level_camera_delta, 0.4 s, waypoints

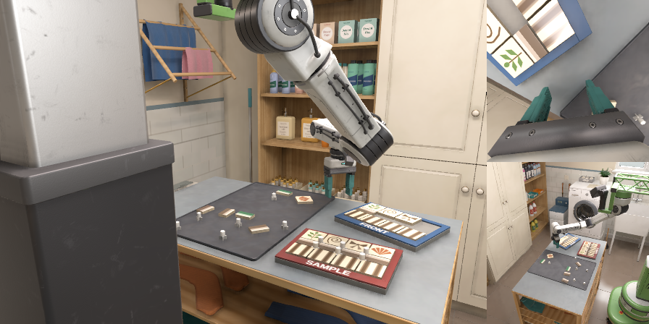R 318 407 1177, 0 100 -1, -97 0 -25, 67. Base. Camera 472, 0 24 97, 100 2 0

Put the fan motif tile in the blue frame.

R404508573501523500500 B500500500
